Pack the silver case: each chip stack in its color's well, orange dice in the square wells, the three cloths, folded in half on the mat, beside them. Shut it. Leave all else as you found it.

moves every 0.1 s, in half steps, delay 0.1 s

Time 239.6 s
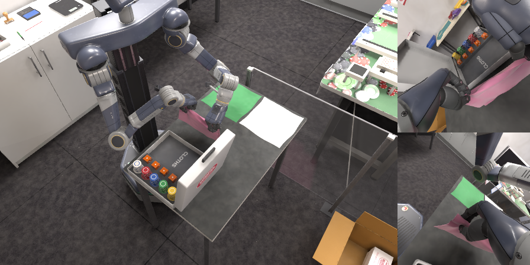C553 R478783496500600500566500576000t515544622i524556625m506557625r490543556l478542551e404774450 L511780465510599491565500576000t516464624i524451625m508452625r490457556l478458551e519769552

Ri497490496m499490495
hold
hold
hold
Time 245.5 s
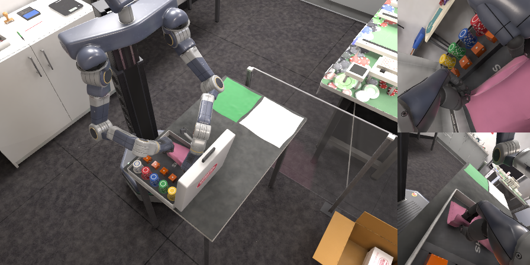C553 R451810454505600506565492575000t515544622i523556625m506557625r490543556l478542551e376785471 L484810423516599497565492576000t516464624i524451625m508452625r490457556l478458551e510763518

hold
L502500504
hold
L499498503
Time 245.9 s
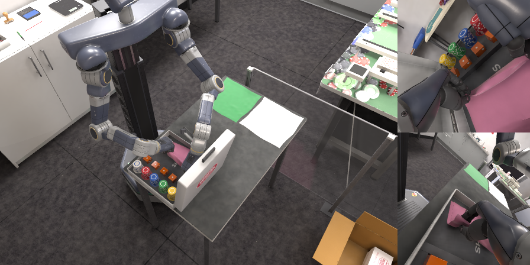C553 R451810454505600506565492575000t515544622i523556625m506557625r490543556l478542551e376785470 L484810423516599497565492576000t516464624i524451625m508452625r490457556l478458551e510763518

hold
Rt502513495i499491497m500491496r500500501l500499501 Lt501480492i497509496m497508495l500500501
Rt501503498i500497498m500496497r500499502l501498502 Lt500489496i499501499m499500498r500502503l501501503
Rt501492501i500503499m501502499r500499505l501499505 Lt499500499i500492500m499490500r500501505l501502507
Rt500488502i500505500m501504500r500498505l501499505 Lt500505500i500489500m501488500r500502506l500502505
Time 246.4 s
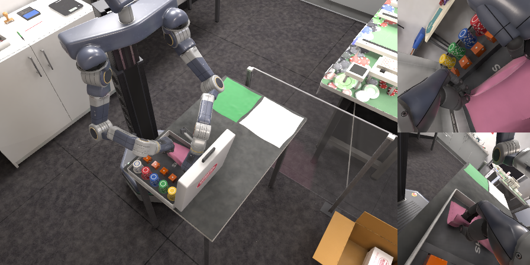C553 R451810454505600506565492575000t515544622i524556625m506557625r490542557l478541552e376785470 L484810423516599497565492576000t516463624i525450625m506450625r490458558l479459553e510763518

Rt500487503i500506501m501505501r500499504l500499504 Li500486501m500488501l500501503
Rt500493502i500503501m500503501l500500502 Lt500505501i499492500m500494501r500500502l500500502
Rt500498500r500500502l500500502 Li499498500m500498500r500500502
Rr500500502 Lm500501500r500500502l500500502
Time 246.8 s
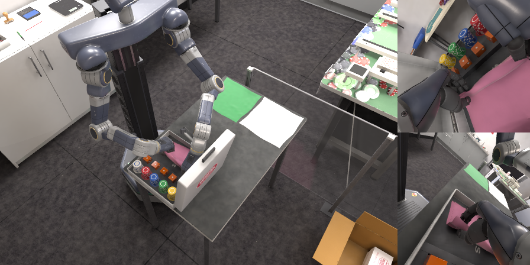C553 R451810454505600506565492575016t515531625i523562625m507562625r490541562l478540557e376785471 L484810423516599497565492576016t515468624i524437625m506437625r490459563l478461558e510763518

Rr500500502l500500502 Lr500500502
Rr500500502 Lr500500502
hold
Rr500499501l501499501
Rr500499501
R498498501 L498498501
R496496497498500501500 L497496499
R493494495496500502500 L493494495
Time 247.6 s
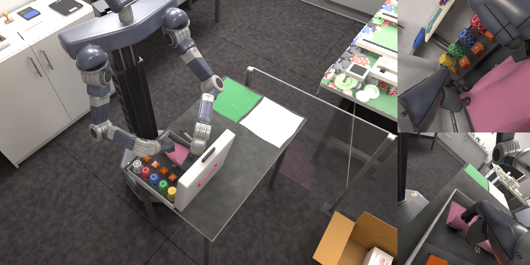C553 R451810454505600506565492575015t515532624i523561625m506562625r490540566l479539560e376785470 L484810423516599497565492576015t515469625i523438625m506438625r490459566l478461559e510763518

R489494492496500505500 L491494491
R487494489494500505500 L491492491
R487494489494500505500 L491490491
R488492490496500505500 L489488492500500500500
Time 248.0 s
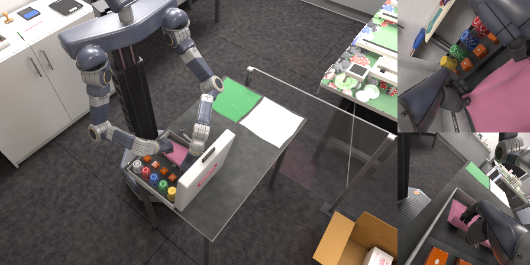C553 R449809451503600503566496575015t515532624i523561625m506562625r490540566l479539560e375785469 L482809421516599497565492576015t515469625i523438625m506438625r490459566l478461559e509762515

R488490490496500502500 L490488494
R488490490496500502500 L493486495
R489488492 L494484496
R491486491 L495484498
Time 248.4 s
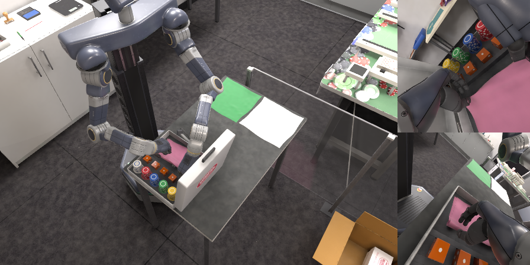C553 R446807449500600500566500575015t515532624i523561625m506562625r490540566l479539560e374784467 L480806419516599497565492576015t515469625i523438625m506438625r490459566l478461559e509760513

R492484493 L498484501
R494484496 L499482503
R496482497 L499482503
R497480499 L498482505
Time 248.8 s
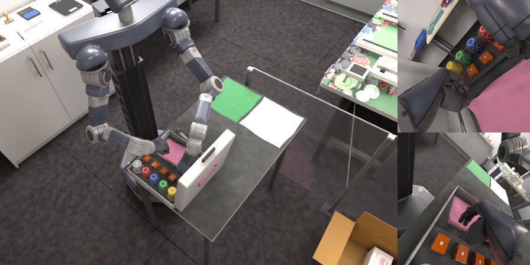C553 R445804447500600500566500575015t515532624i523561625m506562625r490540566l479539560e374783465 L480803418516599497565492576015t515469625i523438625m506438625r490459566l478461559e509759512

R498480501 L498482505
R499480503e493490479 L499484503
R499484503e490488476 L499486503
R498488501e492490480 L498488505
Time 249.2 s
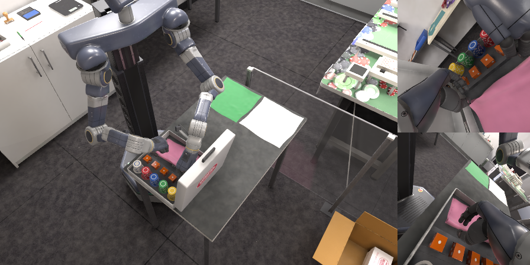C553 R444800446500600500566500576015t515532624i523561625m506562625r490540566l479539560e373782462 L479800419516599497565492576015t515469625i523438625m506438625r490459566l478461559e510758512

R501490502e494490483 L500490504
R501492502e495492487 L499494503
hold
hold
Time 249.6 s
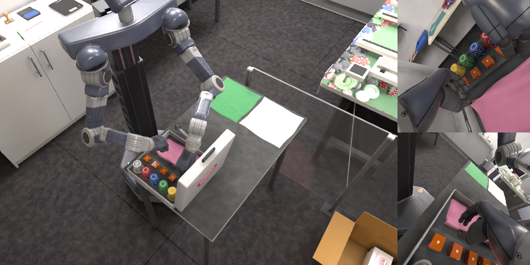C553 R444798446500600500566500575015t515532624i523561625m506562625r490540566l479539560e371780458 L479798419516599497565492576015t515469625i523438625m506438625r490459566l478461559e510758512

R498500501
hold
R499496503 L501494502
R499482503e501480497 L501482502e504478498
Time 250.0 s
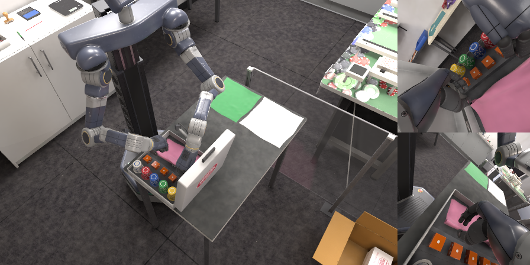C553 R444798446500600500566500575015t515532624i523561625m506562625r490540566l479539560e371780458 L479798419516599497565492576015t515469625i523438625m506438625r490459566l478461559e510758512

R501464502e501462497 L499464503e502460499
R501454502e502454495 L499452503e501454497
R499448503e503456492 L500448504e500456496
R499454503e502458495 L499454503e501458497
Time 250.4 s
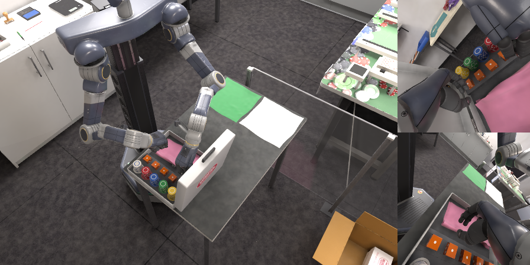C553 R444789446500600500566500575015t515532624i523561625m506562625r490540566l479539560e371773458 L479789419516599497565492576015t515469625i523438625m506438625r490459566l478461559e511751511

R499460503e501460497 L499458503e499458498
R499464503e500460500 L501464502e499460498
R500474504e500466504 L501474502e497466499
Re502482504
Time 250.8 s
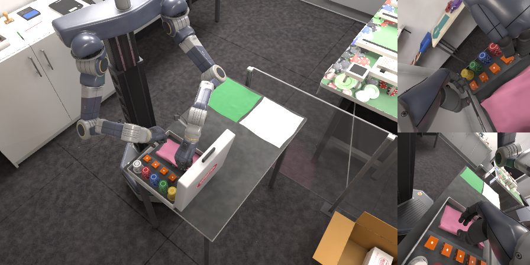C553 R444781446500600500566500575015t515532624i523561625m506562625r490540566l479539560e371764457 L479780419516599497565492576015t515469625i523438625m506438625r490459566l478461559e511742511

R501500502
hold
hold
L499498503
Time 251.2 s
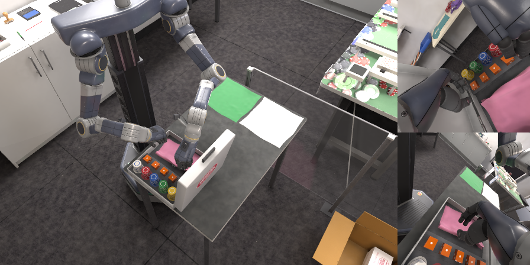C553 R445780446500600500566500575015t515532624i523561625m506562625r490540566l479539560e371762458 L479780419516599497565492576015t515469625i523438625m506438625r490459566l478461559e510740512

B499502499
B495513495
B490528489
B486539485
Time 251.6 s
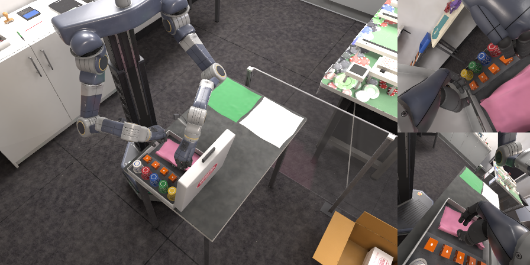C553 R445781448500600500567500575015t515532624i523561625m506562625r490540566l479539560e372762461 L479781420517599497565491575015t515468625i523438625m506438625r490459566l478461559e511740513

B484542484
B486538486
B491526490
L493502490502500499500
